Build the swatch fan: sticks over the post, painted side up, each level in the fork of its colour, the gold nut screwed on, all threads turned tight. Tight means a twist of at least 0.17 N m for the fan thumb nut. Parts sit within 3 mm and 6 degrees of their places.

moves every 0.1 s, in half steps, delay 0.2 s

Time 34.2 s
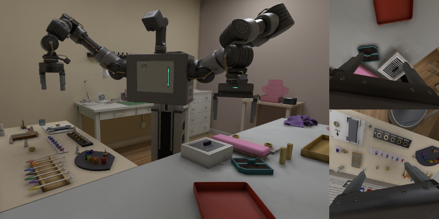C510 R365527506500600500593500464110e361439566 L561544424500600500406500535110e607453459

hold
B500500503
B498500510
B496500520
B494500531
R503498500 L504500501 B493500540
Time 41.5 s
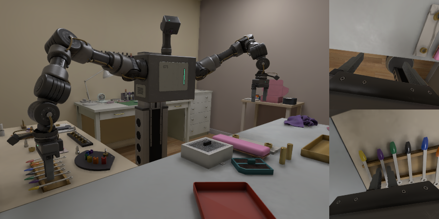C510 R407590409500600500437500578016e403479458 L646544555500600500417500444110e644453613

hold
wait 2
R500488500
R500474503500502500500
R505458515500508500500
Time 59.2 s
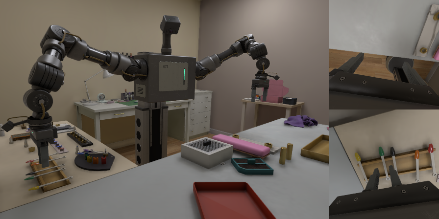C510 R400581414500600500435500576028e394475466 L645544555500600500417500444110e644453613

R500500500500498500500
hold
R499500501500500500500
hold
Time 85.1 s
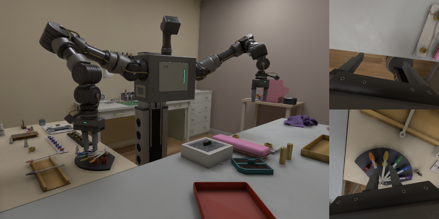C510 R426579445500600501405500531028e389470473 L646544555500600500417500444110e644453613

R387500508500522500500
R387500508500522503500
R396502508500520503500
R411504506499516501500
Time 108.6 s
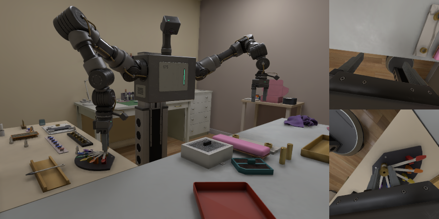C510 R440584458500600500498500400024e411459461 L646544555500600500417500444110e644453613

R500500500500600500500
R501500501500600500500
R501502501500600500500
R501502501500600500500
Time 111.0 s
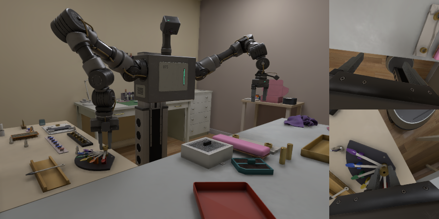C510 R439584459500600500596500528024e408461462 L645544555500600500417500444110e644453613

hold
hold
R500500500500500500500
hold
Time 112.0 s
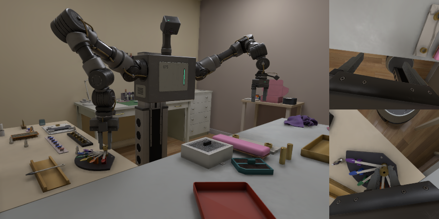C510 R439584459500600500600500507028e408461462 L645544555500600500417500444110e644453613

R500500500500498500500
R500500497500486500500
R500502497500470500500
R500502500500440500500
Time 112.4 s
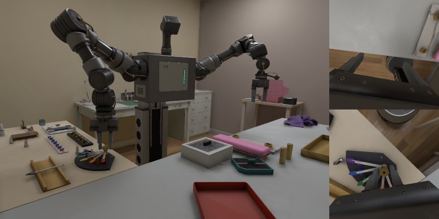C510 R440584459500600500600500507032e408461462 L646544555500600500417500444110e644453613

R500500500500410500500
R500498500500396500500e499500501
R500500500500394500500
R500500500500394500500
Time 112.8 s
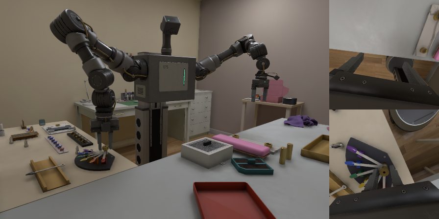C510 R439584458500600500592500540032e407461462 L646544555500600500417500444110e644453613

R500500500500394500500e500500500
R500500500500392500500
R500500500500394500500
R500500500500392500500
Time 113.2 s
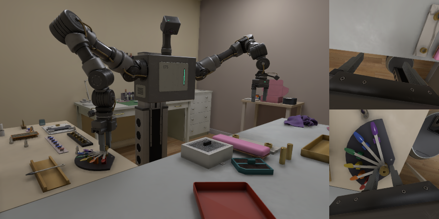C510 R440584458500600500527500596032e407462462 L645544555500600500417500444110e644453613

R499500501500392500500e500498500
R500500500500392500500
R500500500500394500500
R500500500500394500500
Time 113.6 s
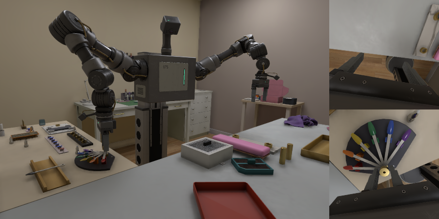C510 R439584458500600500450500586032e406462463 L645544555500600500417500444110e644453613

R500498500500394500500
R500500500500392500500e504498498
R501500501500392500500
R500500500500394500500
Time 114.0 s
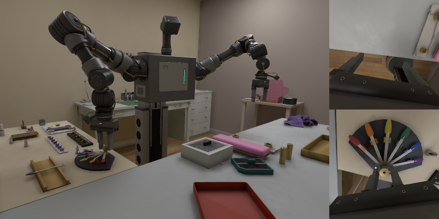C510 R439584458500600500403500525032e405463463 L646544555500600500417500444110e644453613

R500500500500394500500
R500500500500394500500
R499500501500392500500e499500501
R500500500500392500500
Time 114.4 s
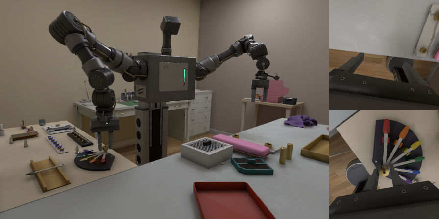C510 R440584458500600500414500448032e405463463 L646544555500600500417500444110e644453613

R500498500500392500500
R500498500500394500500
R500500500500394500500e501500499
R500500500500392500500
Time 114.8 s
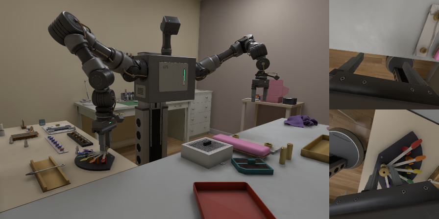C510 R440584458500600500469500405032e405463463 L646544555500600500417500444110e644453613

R500500500500392500500
R500500500500402500500
R500500500500416500500e500498500
R500500500500434500500
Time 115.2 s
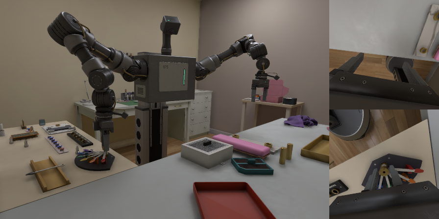C510 R440584458500600500554500416032e404464463 L646544555500600500417500444110e644453613

R500500500500452500500
R500500500500474500500
R500500500500490500500
hold
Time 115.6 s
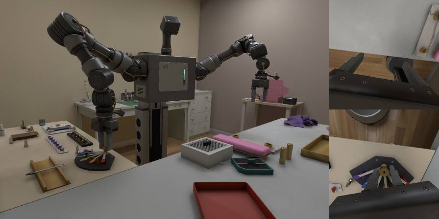C510 R439584458500600500586500450032e404464463 L645544555500600500417500444110e644453613

R500500500500500500469
hold
hold
hold
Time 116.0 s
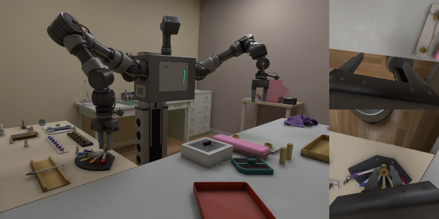C510 R440584458500600500590500457032e404464463 L645544555500600500417500444110e644453613

R500500500500502500500
R500500500500528500500
R500500500500562500500
R500500500500590500500
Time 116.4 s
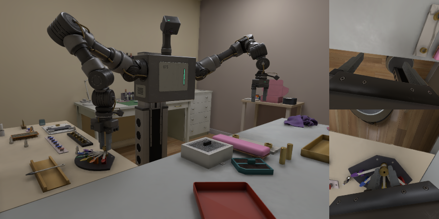C510 R439584458500600500590500457024e404464463 L645544555500600500417500444110e644453613

R500500500500604500500e508494497
R500500500500608500500
R500500500500612500500
R501498499500612500500
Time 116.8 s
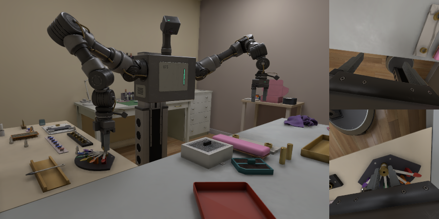C510 R439584458500600500550500413024e404463463 L645544555500600500417500444110e644453613

R501498499500612500500
R501498499499612499500e506496500
R501498499499612499500
R501498499499612499500
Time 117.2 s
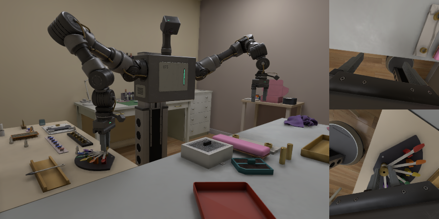C510 R439584459500600500470500405024e405463463 L645544555500600500417500444110e644453613

R501498499499614499500
R501498499499614499500e506496500
R501498499500612500500
R501498499500612500500
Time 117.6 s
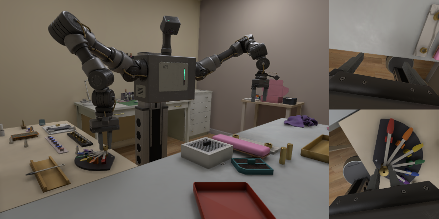C510 R439584459500600500409500458024e405463463 L645544555500600500417500444110e644453613

R501498499499610501500
R500498500499612501500
R499498499499612501500e504494498
R499498499499612501500
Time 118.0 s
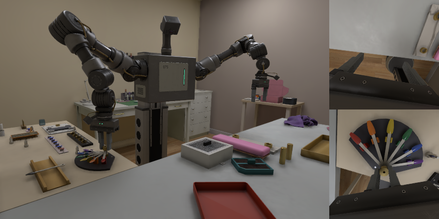C510 R440584459500600500408500539024e406462463 L645544555500600500417500444110e644453613

R499498499499610501500
R500498500500612500500e510494498
R500498500500614500500
R500498500500612500500
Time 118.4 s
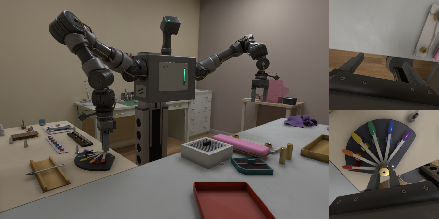C510 R440584459500600500457500590024e406462463 L646544555500600500417500444110e644453613

R500498500500612500500
R500498500500612500500
R500498500500610500500e507494498
R500498500500602500500
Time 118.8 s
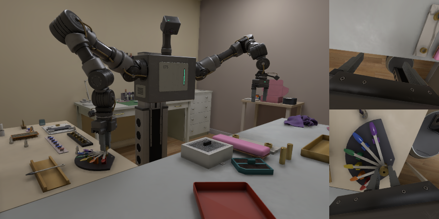C510 R440584458500600500548500588024e407462462 L646544555500600500417500444110e644453613

R500498500500588500500
R500498500500570500500
R500498500500550500500
R500498500500526500500
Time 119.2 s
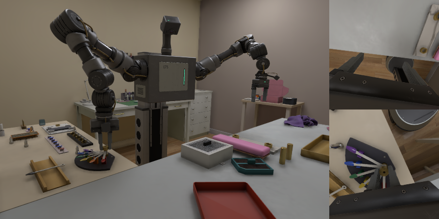C510 R440584458500600500595500532024e407461462 L646544555500600500417500444110e644453613

R500498500500510500500
hold
hold
hold
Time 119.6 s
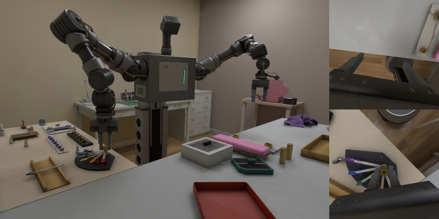C510 R439584458500600500600500508024e407461462 L646544555500600500417500444110e644453613

hold
R500496500
hold
hold
R500496500500500500510
R500496500500500500508
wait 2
R500498500500494500500
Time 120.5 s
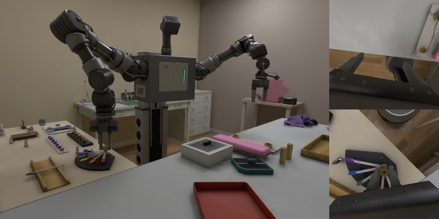C510 R439584458500600500600500508025e407461462 L645544555500600500417500444110e644453613

R500500500500480500500
R500502500500456500500
R501502501500424500500e503500497
R500500500500402500500
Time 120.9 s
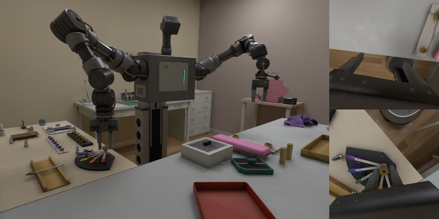C510 R440584458500600500598500519032e407461462 L646544555500600500417500444110e644453613

R499500501501394501500
R499500501501394501500
R500500500500394500500e500500500
R500500500500392500500
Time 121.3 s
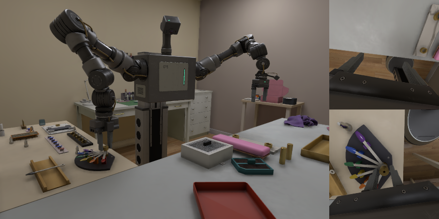C510 R440584458500600500562500578032e407461462 L646544555500600500417500444110e644453613

R500500500500392500500
R500500500500394500500
R500500500500392500500e500498500
R500500500500392500500
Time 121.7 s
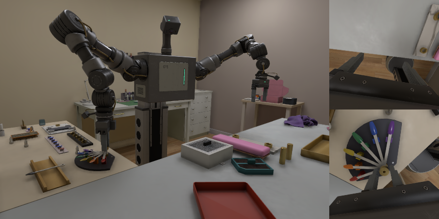C510 R440584458500600500497500600032e406462462 L646544555500600500417500444110e644453613

R499498501500394500500
R500498500500392500500
R500500500500394500500e500500500
R500500500500392500500
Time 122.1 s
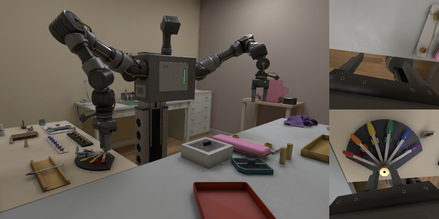C510 R439584458500600500420500560032e406462463 L646544555500600500417500444110e644453613

R500500500500394500500
R501500501500394500500
R500500500500394500500e500500500
R500500500500392500500
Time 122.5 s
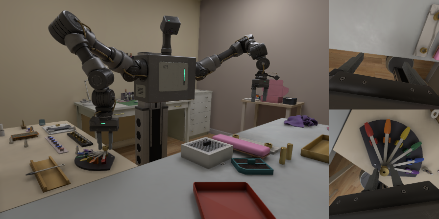C510 R440584458500600500401500485032e405462463 L646544555500600500417500444110e644453613

R500500500500394500500
R500500500500394500500e500500500
R500500500500392500500
R500500500500394500500
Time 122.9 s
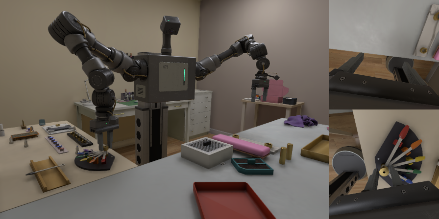C510 R440584458500600500442500419032e405463463 L646544555500600500417500444110e644453613

R500500500500392500500
R500498500500392500500e499500501
R500498500500394500500
R500500500500398500500
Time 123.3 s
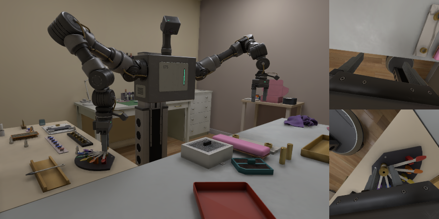C510 R440584458500600500518500402032e404464463 L646544555500600500417500444110e644453613

R500500500500410500500e500500500
R500500500500424500500
R500500500500444500500
R500500500500464500500
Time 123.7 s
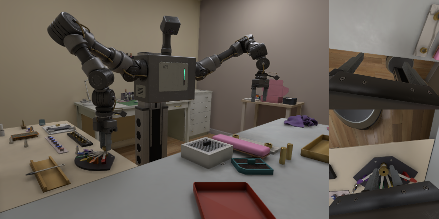C510 R440584458500600500578500438032e404464463 L645544555500600500417500444110e644453613

R500500500500482500500
hold
hold
R499500501500500500469
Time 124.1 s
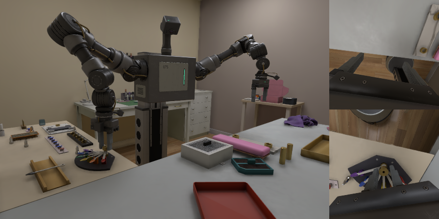C510 R440584458500600500591500458032e404464463 L646544555500600500417500444110e644453613

hold
hold
hold
R500500500500514500500
R500500500500546500500
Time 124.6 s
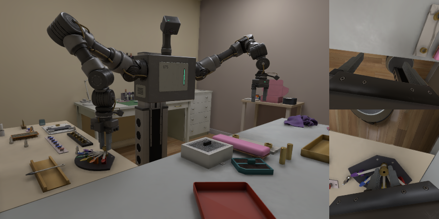C510 R439584458500600500591500458024e404464463 L645544555500600500417500444110e644453613

R500500500500576500500
R500500500500598500500e508494497
R500500500500608500500
R500500500500612500500
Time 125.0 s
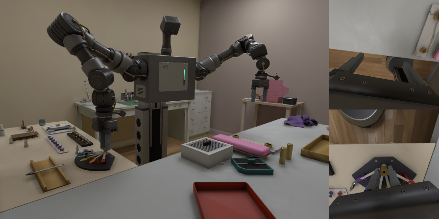C510 R439584458500600500573500432024e404464463 L646544555500600500417500444110e644453613

R501498499500614500500
R500498500500612500500
R500498500500612500500e504496498
R500498500500610500500
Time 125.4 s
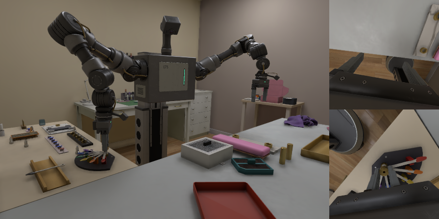C510 R439584458500600500501500400024e405463463 L646544555500600500417500444110e644453613

R500498500500612500500
R500498500500612500500e506496500
R500498500499612499500
R500498500499612499500
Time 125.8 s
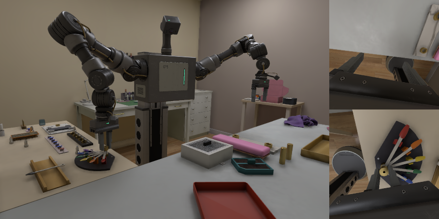C510 R439584458500600500426500432024e405463463 L646544555500600500417500444110e644453613

R501498499500614500500e504496498
R501498499500612500500
R501498499500612500500
R500498500500612500500e506494500
